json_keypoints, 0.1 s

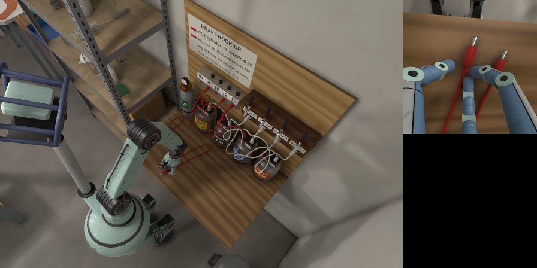R 287 22 23, -32 12 -94, 46 89 -4, 23, tips 0 -34 146, 9 5 147, -13 4 149. Base. Camera 4 -505 1444, 36 33 -87, 68 -74 0
{"arm": {"points": [325.0, 7.9, 135.9, 277.0, 3.0, 23.9, 296.4, 40.8, 22.1], "thumb": [0.0, -33.8, 146.4], "index": [9.1, 5.3, 147.0], "middle": [-12.8, 4.3, 148.6]}, "base": [0.0, 0.0, 0.000]}

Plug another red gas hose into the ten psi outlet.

{"arm": {"points": [323.3, 2.7, 142.3, 269.0, 5.1, 33.2, 288.4, 43.3, 32.7], "thumb": [0.0, -33.0, 146.6], "index": [9.0, 5.2, 147.0], "middle": [-12.2, 4.7, 147.5]}, "base": [-0.1, 0.0, 0.000]}
